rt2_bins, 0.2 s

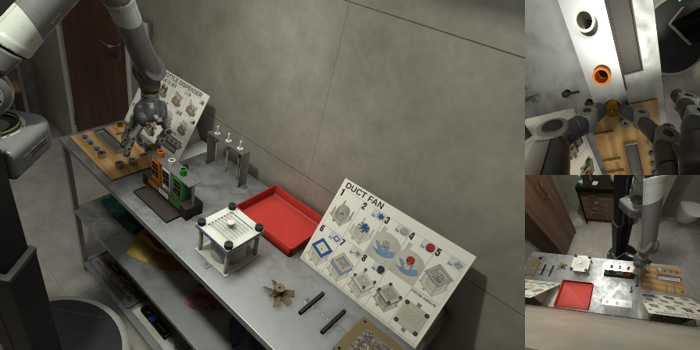R 456 -268 170, 1 0 -100, -55 83 -1, 18, tips 0 -22 175, 30 95 177, 0 20 178, -30 93 177. Base. Camera -779 -708 978, 82 2 -57, 11 -99 13

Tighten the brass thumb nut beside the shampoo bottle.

0 129 128 128 128 128 96 250 128 132 125 128 128 128 128 121 124 128 128 128 128 128 128
